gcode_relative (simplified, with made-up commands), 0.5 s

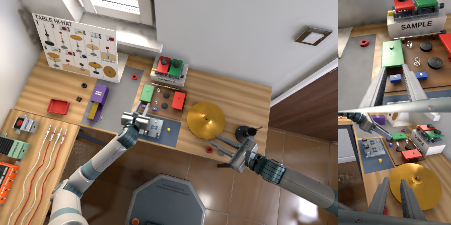R 491 -106 154, 34 72 -60, 90 -43 0, 26. L 605 277 42, 80 2 -60, 3 -100 0, 37. Base. Camera 313 74 1051, 27 6 -96, 25 -97 1

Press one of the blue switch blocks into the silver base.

T2 G91 G1 X0.4 Y0.1 Z-6.5
